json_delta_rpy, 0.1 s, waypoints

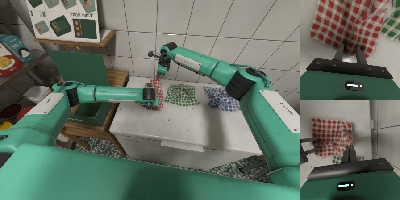R 737 48 150, 13 24 -96, 99 1 14, 2. L 570 73 17, 34 -1 -94, -1 -100 0, 38. Base. Head 9 52. Camera 131 12 653, 61 9 -79, 15 -99 0

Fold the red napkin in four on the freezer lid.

{"right": {"position": {"x": 0.6, "y": 0.6, "z": 0.1}, "rotation": {"roll": 0.1, "pitch": -0.1, "yaw": -0.1}, "grip": 0.03}, "left": {"position": {"x": -0.3, "y": 0.2, "z": -2.4}}, "base": {"forward": 0.0, "left": 0.1, "turn_left": 0.0}, "head": {"pan": -0.4, "tilt": -0.1}}
